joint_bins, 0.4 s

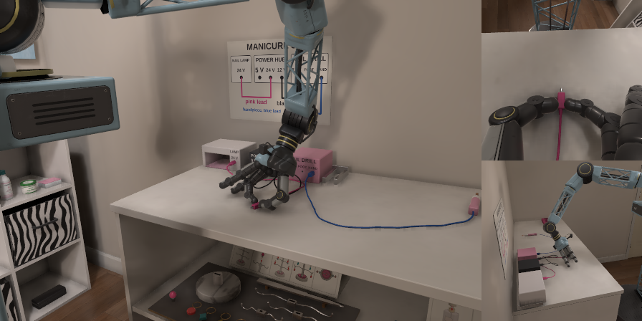R joints 25 77 34 84 -31 68 -70, 626 2 9, -58 12 -81, 5 99 10, 8, tips 0 -17 158, 30 121 161, 0 14 160, -30 124 158. Torso joints 656. Base. Camera -128 -655 420, 70 66 -27, 68 -73 -4

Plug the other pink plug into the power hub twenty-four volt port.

129 125 129 130 129 129 128 0 128 132 127 128 119 135 128 123 126 128 121 133 128 128 128 128
